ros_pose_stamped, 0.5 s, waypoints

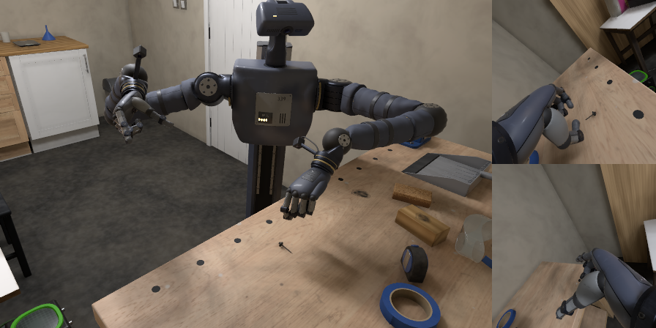R 528 -311 281, 52 73 -43, 81 -59 -2, 72, tips 15 -12 123, 16 105 124, 6 44 74, -10 40 66, -21 39 59. L 571 46 79, 22 -9 -97, -71 67 -22, 14, tips 17 -27 107, 17 -67 108, 6 -43 75, -10 -40 66, -21 -39 60. Camera 1268 -75 609, -88 -1 -48, -3 100 4
right_pose: {position: {x: 0.5281, y: -0.3113, z: 0.2807}, orientation: {x: -0.756, y: -0.379, z: -0.471, w: 0.249}}
right_gripper: {position: 0.0719}
right_thumb: {thumb_x: 0.0151, thumb_y: -0.0123, thumb_z: 0.1230}
right_index: {index_x: 0.0156, index_y: 0.1055, index_z: 0.1238}
right_middle: {middle_x: 0.0059, middle_y: 0.0437, middle_z: 0.0742}
right_ring: {ring_x: -0.0101, ring_y: 0.0398, ring_z: 0.0662}
right_little: {little_x: -0.0215, little_y: 0.0386, little_z: 0.0594}
left_pose: {position: {x: 0.5714, y: 0.0459, z: 0.0789}, orientation: {x: -0.397, y: 0.910, z: -0.085, w: 0.082}}
left_gripper: {position: 0.0139}
left_thumb: {thumb_x: 0.0169, thumb_y: -0.0265, thumb_z: 0.1066}
left_index: {index_x: 0.0173, index_y: -0.0674, index_z: 0.1077}
left_middle: {middle_x: 0.0060, middle_y: -0.0435, middle_z: 0.0745}
left_ring: {ring_x: -0.0101, ring_y: -0.0398, ring_z: 0.0659}
left_little: {little_x: -0.0214, little_y: -0.0391, little_z: 0.0598}

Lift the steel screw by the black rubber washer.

right_pose: {position: {x: 0.5285, y: -0.3117, z: 0.2804}, orientation: {x: -0.757, y: -0.379, z: -0.471, w: 0.250}}
right_gripper: {position: 0.0715}
right_thumb: {thumb_x: 0.0149, thumb_y: -0.0120, thumb_z: 0.1231}
right_index: {index_x: 0.0157, index_y: 0.1056, index_z: 0.1242}
right_middle: {middle_x: 0.0059, middle_y: 0.0436, middle_z: 0.0741}
right_ring: {ring_x: -0.0102, ring_y: 0.0401, ring_z: 0.0657}
right_little: {little_x: -0.0212, little_y: 0.0386, little_z: 0.0594}
left_pose: {position: {x: 0.5856, y: 0.0199, z: 0.0080}, orientation: {x: -0.373, y: 0.928, z: 0.000, w: 0.002}}
left_gripper: {position: 0.0137}
left_thumb: {thumb_x: 0.0170, thumb_y: -0.0263, thumb_z: 0.1070}
left_index: {index_x: 0.0168, index_y: -0.0671, index_z: 0.1078}
left_middle: {middle_x: 0.0060, middle_y: -0.0435, middle_z: 0.0746}
left_ring: {ring_x: -0.0101, ring_y: -0.0399, ring_z: 0.0655}
left_little: {little_x: -0.0211, little_y: -0.0398, little_z: 0.0594}
